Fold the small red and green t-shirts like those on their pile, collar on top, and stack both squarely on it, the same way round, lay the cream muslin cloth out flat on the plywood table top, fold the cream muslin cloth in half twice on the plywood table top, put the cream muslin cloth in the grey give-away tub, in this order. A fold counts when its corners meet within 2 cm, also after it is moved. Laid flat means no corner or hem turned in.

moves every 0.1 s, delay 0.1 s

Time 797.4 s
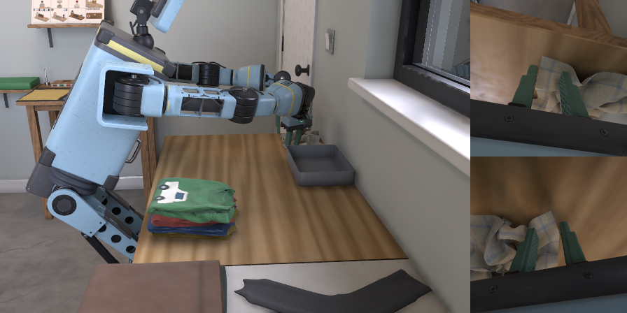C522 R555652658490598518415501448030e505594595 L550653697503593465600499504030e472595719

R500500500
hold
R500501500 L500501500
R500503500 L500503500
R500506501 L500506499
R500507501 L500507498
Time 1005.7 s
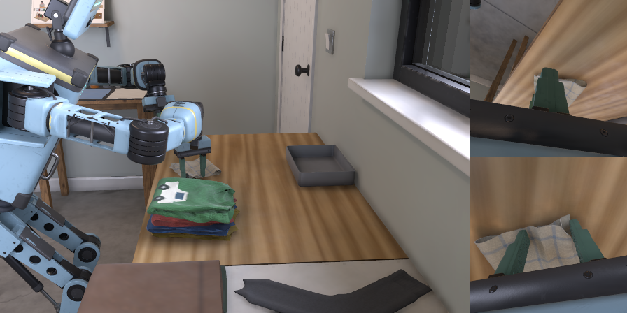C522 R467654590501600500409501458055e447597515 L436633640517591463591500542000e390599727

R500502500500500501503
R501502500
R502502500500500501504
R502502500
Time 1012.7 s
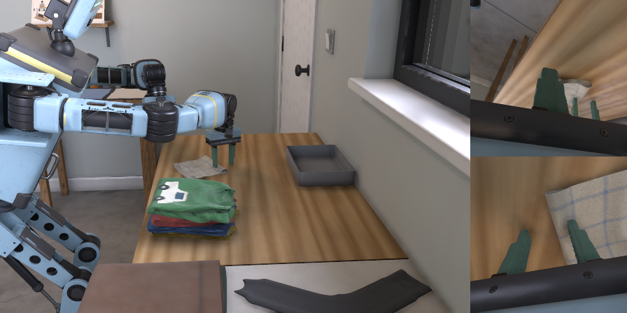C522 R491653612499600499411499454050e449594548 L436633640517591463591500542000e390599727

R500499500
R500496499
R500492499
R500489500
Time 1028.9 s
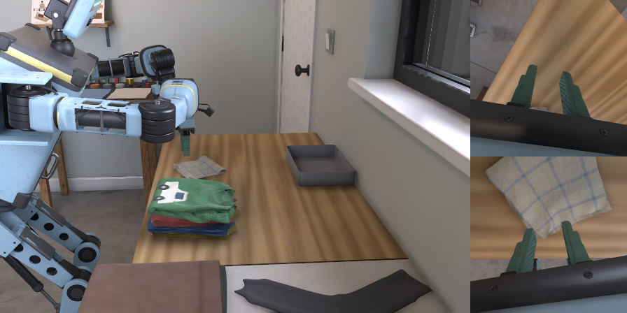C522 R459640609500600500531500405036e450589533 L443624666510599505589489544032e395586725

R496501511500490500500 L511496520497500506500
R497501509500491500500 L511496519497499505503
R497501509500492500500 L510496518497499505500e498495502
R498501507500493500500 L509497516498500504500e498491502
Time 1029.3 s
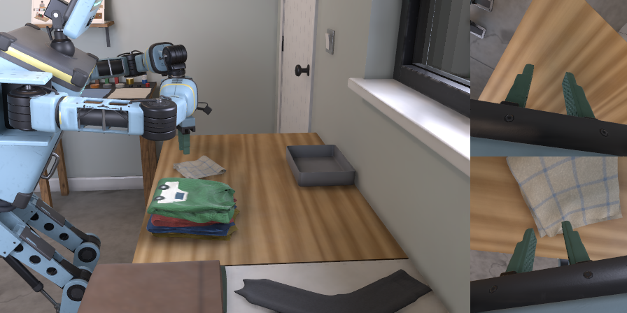C522 R458640614500600499544500410036e450589537 L448623675502600501589498545040e394585727

R498501504500495500500 L506498510499500502500e499493501
L502499503
hold
hold
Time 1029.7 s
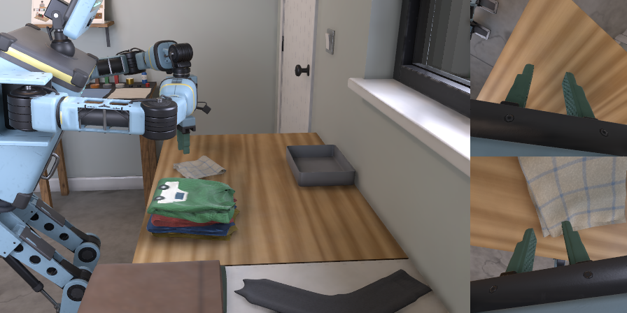C522 R457641615500600499548500412036e450589538 L449622677500600500589500545040e393583727

R503500503
R505501507
R505501509
R506502510
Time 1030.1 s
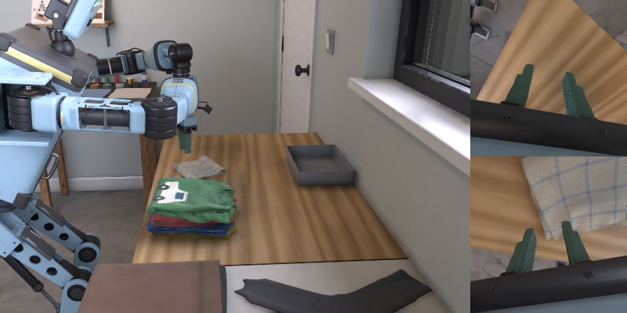C522 R459641617500600499548500412036e450589541 L449622677500600500589500545040e393583727

R507502511
R507503511
R507504511
R508505510
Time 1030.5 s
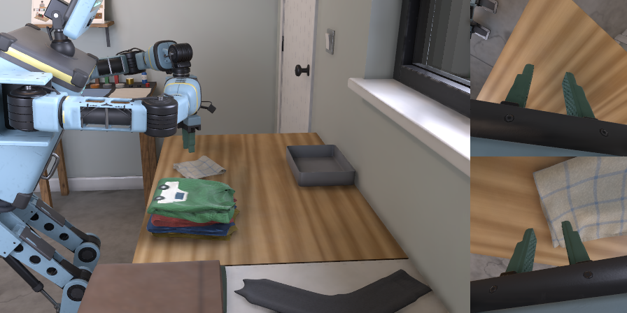C522 R462642622500600499548499412036e450589546 L449622677500600500589500545040e393583727

R508506510
R509506510
R509507511
R510508510
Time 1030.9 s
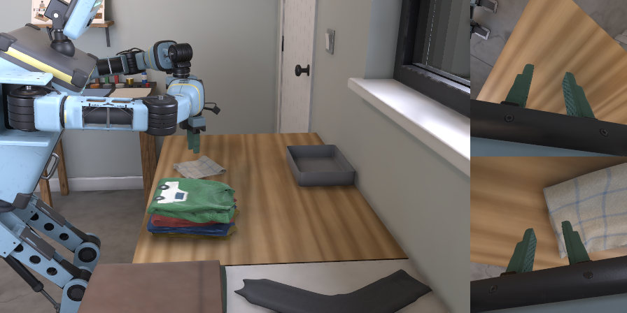C522 R466645626500600499548500412036e449590551 L449622677500600500589500545040e393583727

R508509508
R506509505
R503510503
R501510501
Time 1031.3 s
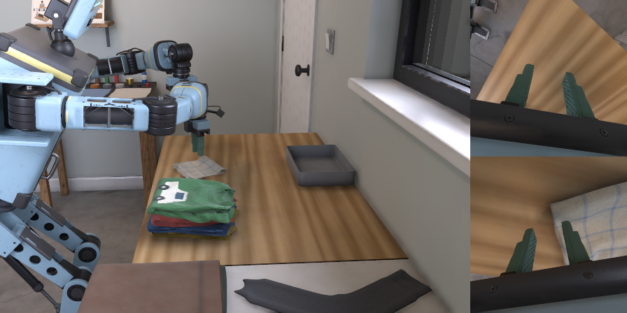C522 R468649629500600499548499412036e448592555 L449622677500600500589500545040e393583727

R500510500
R500509500
hold
R500502500
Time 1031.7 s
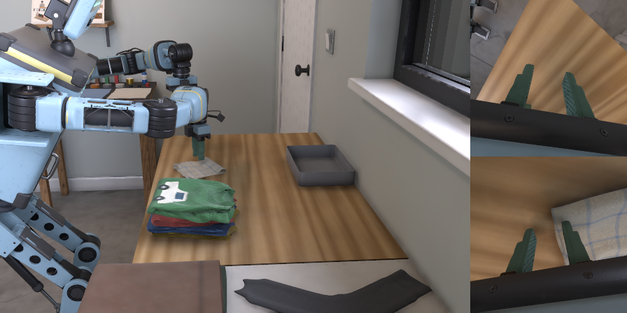C522 R468652629500600499548499412036e447594555 L449622677500600500589500545040e393583727

R501500501
R502500501
R503500501
R503500501
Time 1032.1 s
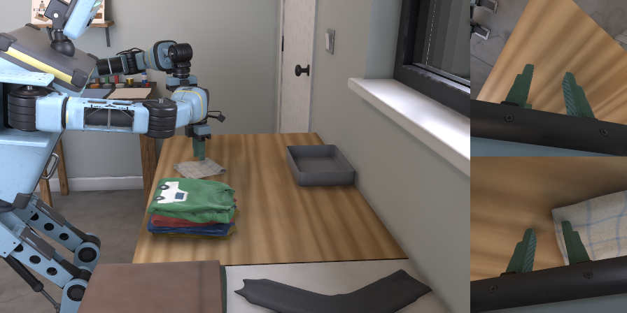C522 R469652629500600499548499412036e447594556 L449622677500600500589500545040e393583727

R502500502
R502500502
R502500502
R503500501
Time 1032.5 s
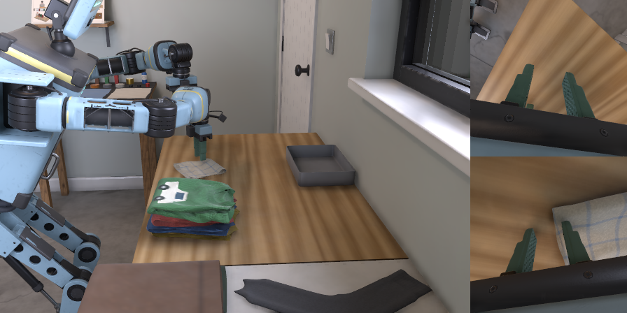C522 R470652630500600499548499412036e447594557 L449622677500600500589500545040e393583727

R503500501
R502500501
R501500501
hold
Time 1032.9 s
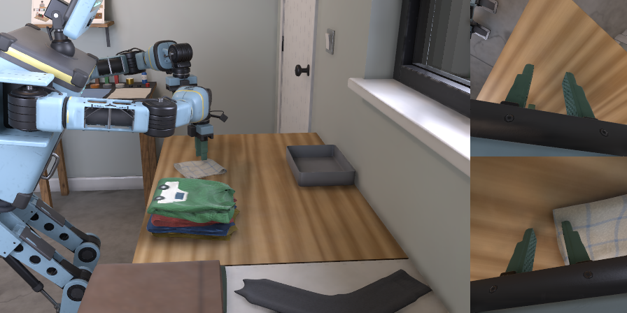C522 R471652630500600499548499412036e447593557 L449622677500600500589500545040e393583727

hold
R500494500
R500488500
R500485499
R499486498
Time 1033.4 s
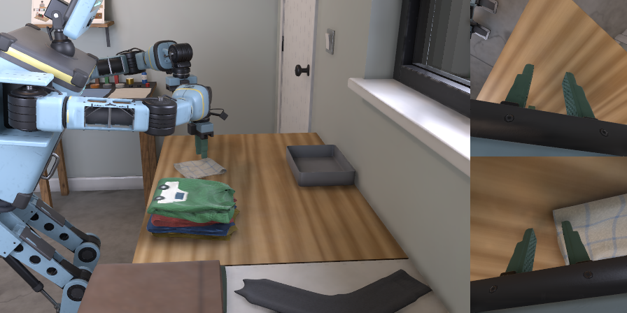C522 R471649630500600499548499412036e447591557 L449622677500600500589500545040e393583727

R495485494
R491486490
R488489487
R487492485
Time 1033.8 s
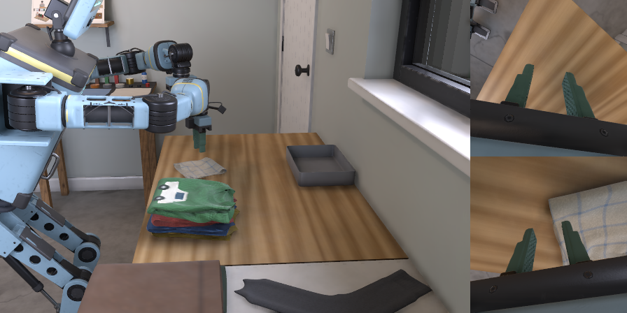C522 R468643626500600500548499412036e449589552 L449622677500600500589500545040e393583727

R487495485
R488497486
R488498486
R488498487
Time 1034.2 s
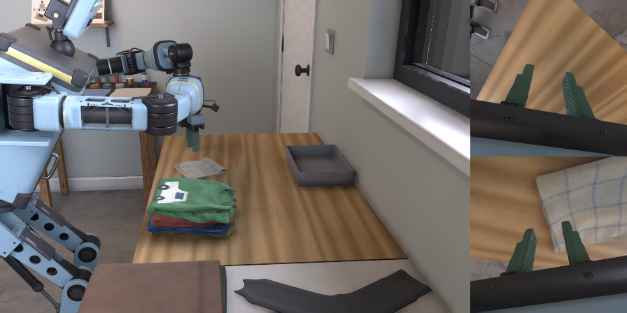C522 R463641621500600500548499412036e450589544 L449622677500600500589500545040e393583727

R489499488
R491500490
R495500493
hold
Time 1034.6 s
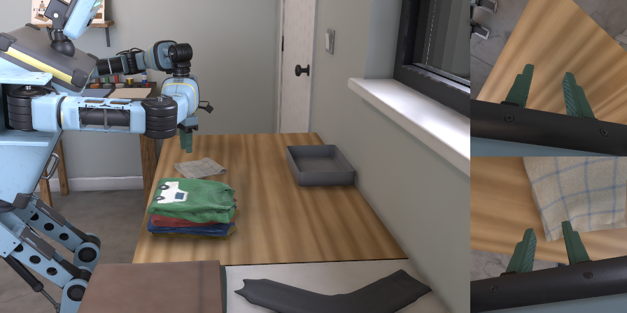C522 R458641616500600500548500412036e450589540 L449622677500600500589500545040e393583727

hold
hold
R499491497500502500503
R497481494500505500506
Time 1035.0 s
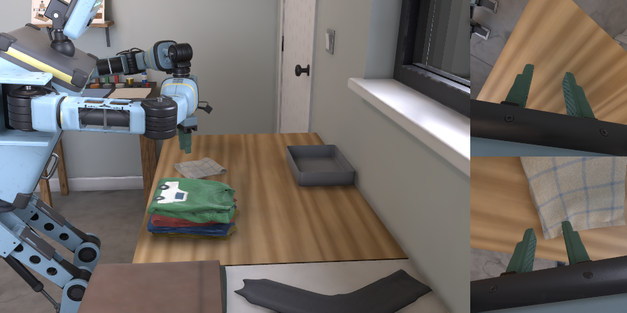C522 R458639615500600499547500412039e450588539 L449622677500600500589500545040e393583727

R496475491500506500500
R495476489500506500504
R496475487500506500500
R495475485500507500505e500484487
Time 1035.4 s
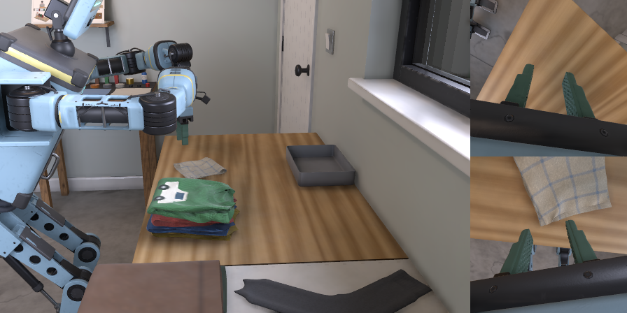C522 R456629611500600500539500408046e451583535 L449622677500600500589500545040e393583727

R495476484500507500500
R494477482500507500504
R493479478500507501500
R493481475499507500504e497486477
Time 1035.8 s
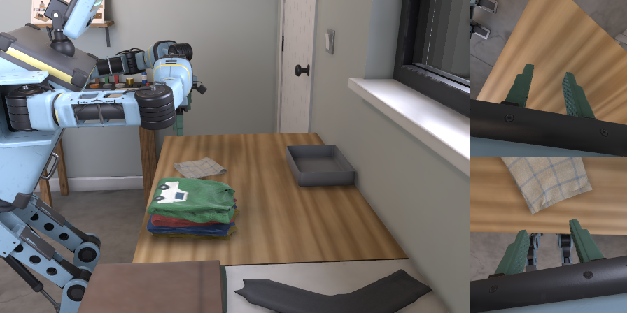C522 R453618603500600500529500404055e450577527 L449622677500600500589500545040e393583727

R492482471499507500500e495483473
R491482468500507500504
R491483465500507500500e491488466
R491485462499508501504e487482463 Le500499500
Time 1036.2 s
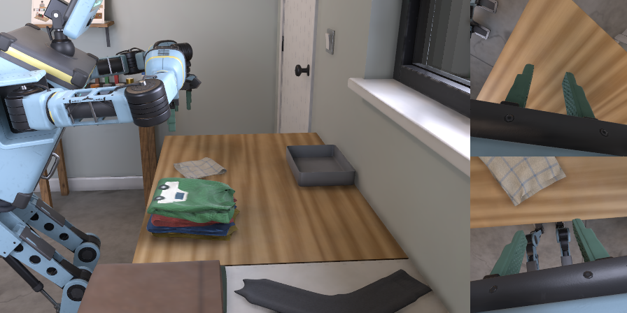C522 R450611589500600500518500402063e447571514 L449622677500600500589500545040e393583727

R491487462499508501500e485484461
R490488462500507500504
R490491462500507500500
R491493463500507500500
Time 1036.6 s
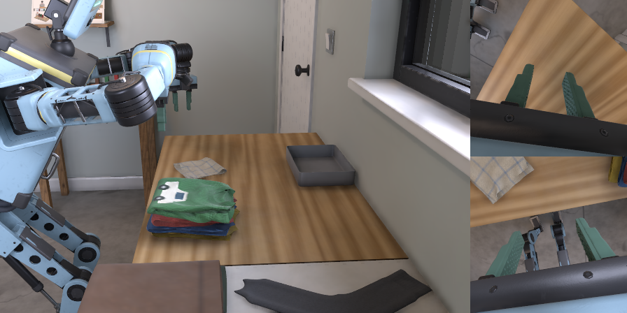C522 R445606573500600500507500400071e440567498 L449622677500600500589500545040e393583727

R491495465499507501500
R491496466499506501504
R492496467499506500500e478499469
R492497467500506500500
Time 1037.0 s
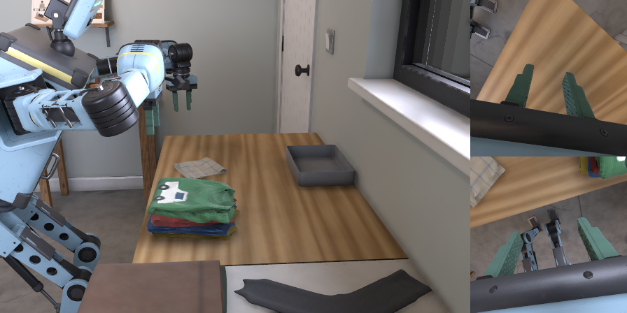C522 R441604558500600500497500400075e431568484 L449622677500600500589500545040e393583727

R492497469500506500500
R493498471500506500504
R494498473499505500500
R494499474499504500500
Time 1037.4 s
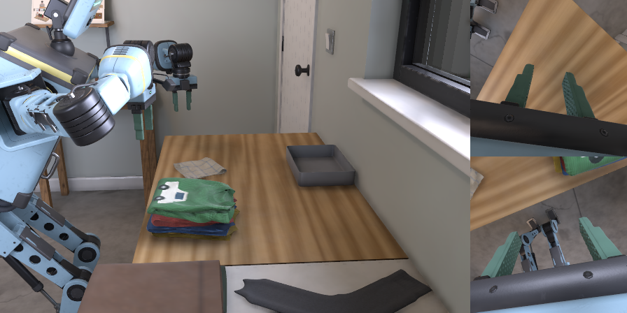C522 R438602545500600500489500401079e421570473 L449622677500600500589500545040e393583727

R494499476500504500500
R495500479500504501500
R497500488
R499500496
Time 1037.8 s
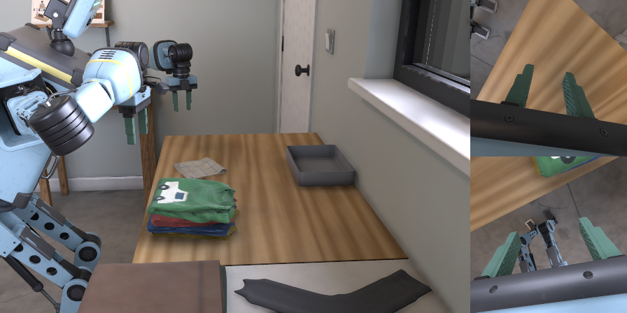C522 R436602536499600500484500401079e414572467 L449622677500600500589500545040e393583727

hold
hold
B501500499
B504501492
B511502479
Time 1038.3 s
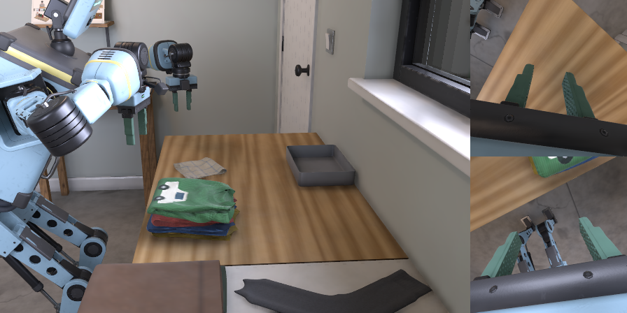C522 R436602536499600500483500401079e413572467 L450622677500600500590500545040e395583727

B519503464
B527504451
R502501500500500500500 B533505440
B536506432
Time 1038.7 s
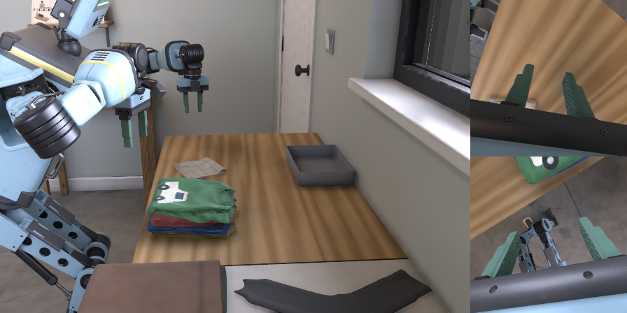C522 R437602528499600500472500404079e405572461 L467622666500600500594500534040e423583721

B538506428
R500500500 B539505428
B537505430
B534505436
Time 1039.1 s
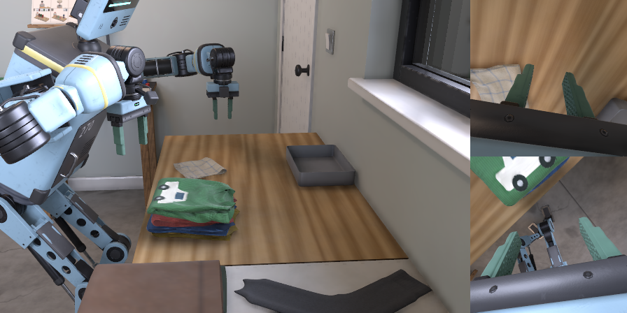C522 R437602513500600500452500412079e391572454 L496622642500600500599500513040e464583705

B529504445
B523504457
B515503471
B507501486
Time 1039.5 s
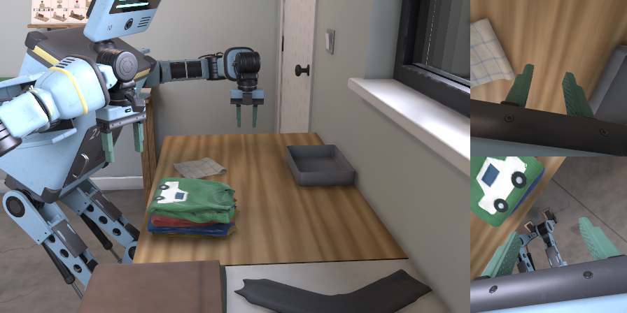C522 R435602502499600500439500421079e381572452 L513622620500600500600500497040e488583690

hold
hold
hold
hold
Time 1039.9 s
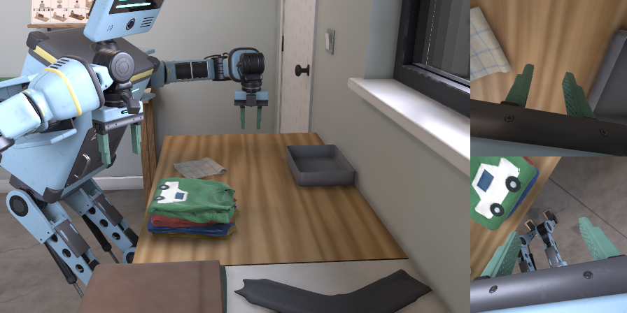C522 R433602501500600500438500422079e381572452 L514622618500600500600500496040e488583689

hold
hold
L493503500501497500500
L487506500502494500500
